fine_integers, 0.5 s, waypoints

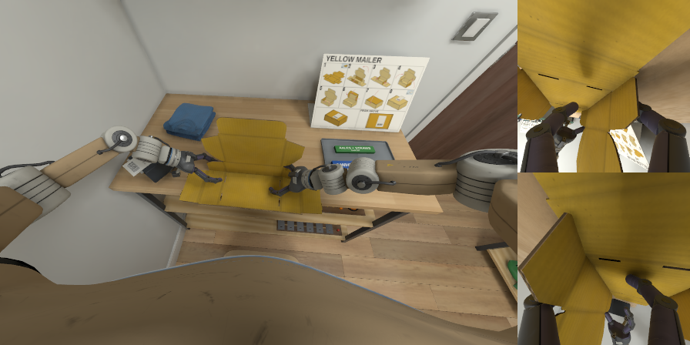R 427 -30 27, 35 63 -69, -94 26 -24, 67, tips 0 -42 146, 0 41 147. L 437 198 44, 19 -72 -67, 92 37 -13, 76, tips 0 46 146, 0 -46 146. Base. Head 5 57. Camera 88 6 601, 53 5 -84, 8 -100 0
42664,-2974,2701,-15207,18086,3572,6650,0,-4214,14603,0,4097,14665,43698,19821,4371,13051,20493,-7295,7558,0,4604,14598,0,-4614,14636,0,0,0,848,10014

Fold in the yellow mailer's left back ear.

42366,-3030,1880,-15204,18143,3342,7207,0,-3938,14606,0,4870,14772,37999,17895,4440,13717,20742,-6892,2774,0,2026,14183,0,-1069,13942,2,-10,-3,840,10007
